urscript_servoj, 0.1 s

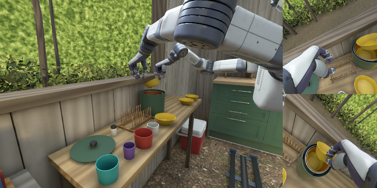R joints 82 22 -66 94 43 -88 57, 643 -33 254, 15 1 -99, 99 9 15, 0, tips 15 40 123, 24 53 125, 7 54 125, -10 43 56, -22 42 51. L joints 112 49 -101 95 86 -59 55, 637 193 284, 0 -26 -97, -100 0 0, 20, tips 15 -29 124, 24 -64 125, 6 -64 125, -10 -40 66, -21 -39 60. Torso joints 655. Base. Camera 226 785 362, 55 -80 -24, -82 -57 0
servoj([1.4249, 0.3763, -1.1481, 1.6432, 0.7541, -1.5433, 0.9970]) # right
rq_move(255) # right
set_thumb([0.015, 0.040, 0.123]) # right
set_index([0.024, 0.053, 0.125]) # right
set_middle([0.007, 0.054, 0.125]) # right
set_ring([-0.010, 0.043, 0.056]) # right
set_little([-0.022, 0.042, 0.051]) # right
servoj([1.9534, 0.8538, -1.7711, 1.6511, 1.4947, -1.0285, 0.9516]) # left
rq_move(202) # left
set_thumb([0.015, -0.029, 0.124]) # left
set_index([0.024, -0.064, 0.125]) # left
set_middle([0.006, -0.064, 0.125]) # left
set_ring([-0.010, -0.040, 0.066]) # left
set_little([-0.021, -0.039, 0.060]) # left
set_torso([0.655])
set_base([0.000, 0.000, 0.0000])

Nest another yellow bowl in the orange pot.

servoj([1.4055, 0.3786, -1.1501, 1.6342, 0.7564, -1.5309, 0.9939]) # right
set_thumb([0.018, 0.055, 0.117]) # right
set_index([0.022, 0.043, 0.121]) # right
set_middle([0.005, 0.043, 0.120]) # right
set_little([-0.021, 0.042, 0.051]) # right
servoj([1.9531, 0.8533, -1.7710, 1.6502, 1.4953, -1.0288, 0.9510]) # left
set_little([-0.022, -0.039, 0.060]) # left
